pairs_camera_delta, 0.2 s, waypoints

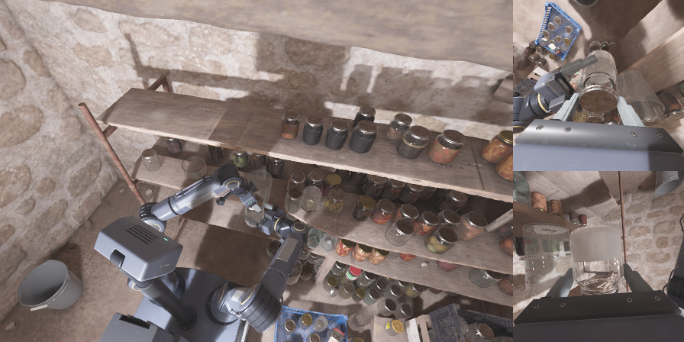R -8 170 1030, -74 -29 60, -64 57 -51, 88. L -9 123 978, 36 47 80, -43 -68 59, 70. Camera 995, 0 -66 -75

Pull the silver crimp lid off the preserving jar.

R: position x=+1 y=+0 z=-1 rotation rx=+0.1 ry=-0.1 rz=+0.1 grip=-10 | L: position x=-15 y=-5 z=+2 rotation rx=+0.2 ry=+0.2 rz=-0.2 grip=-9
